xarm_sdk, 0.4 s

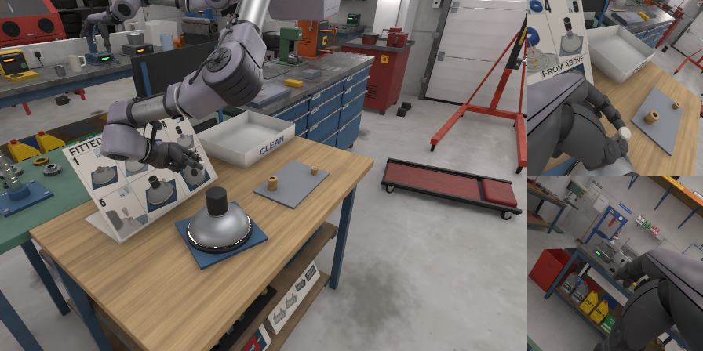R 806 66 441, 43 0 -90, 90 0 43, 96, tips 15 -12 123, 26 105 124, 5 106 125, -16 106 122, -40 102 103. L 172 402 206, -76 -33 -56, -53 81 24, 3, tips 15 -34 123, 22 -59 125, 5 -45 63, -12 -42 56, -28 -40 52. Base. Camera -276 1036 649, 31 -78 -54, -93 -37 -1
right.set_servo_cartesian([806.3, 66.4, 441.4, 154.4, -0.1, 90.0])
right.set_gripper_position(850)
right.move_thumb(15.0, -12.1, 123.1)
right.move_index(25.9, 105.4, 124.4)
right.move_middle(5.0, 106.3, 125.3)
right.move_ring(-16.1, 106.2, 121.7)
right.move_little(-39.7, 102.0, 103.2)
left.set_servo_cartesian([172.2, 402.2, 205.5, 156.9, -52.6, -128.1])
left.set_gripper_position(26)
left.move_thumb(14.7, -34.1, 123.5)
left.move_index(21.5, -58.9, 124.9)
left.move_middle(5.0, -45.0, 62.8)
left.move_ring(-11.7, -42.4, 55.9)
left.move_little(-27.6, -39.6, 51.5)
base.move(0.0, 0.0, 0.0)

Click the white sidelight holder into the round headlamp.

right.set_servo_cartesian([806.0, 66.4, 441.2, 154.4, -0.1, 90.0])
left.set_servo_cartesian([162.8, 404.1, 157.4, 157.3, -52.2, -128.0])
left.set_gripper_position(0)
left.move_thumb(19.7, -49.1, 119.5)
left.move_index(20.6, -44.5, 118.9)
left.move_middle(5.0, -44.5, 63.1)
left.move_ring(-11.7, -43.4, 55.8)
left.move_little(-27.6, -40.6, 50.5)
